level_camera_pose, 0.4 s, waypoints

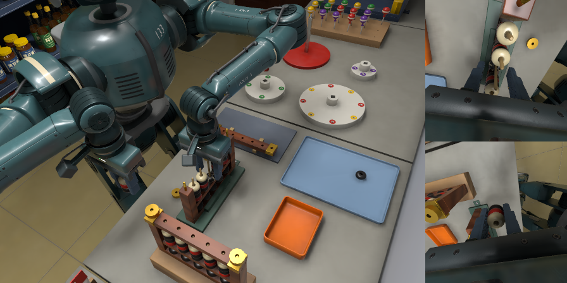R -226 559 420, 1 100 0, -85 0 53, 27. L -63 641 513, 0 100 0, -85 0 53, 42. Base. Camera 744, -6 72 69, 100 8 0
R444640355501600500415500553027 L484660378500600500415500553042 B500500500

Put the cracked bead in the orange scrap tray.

R444640355501600500415500553014 L484666378500600500415500553042
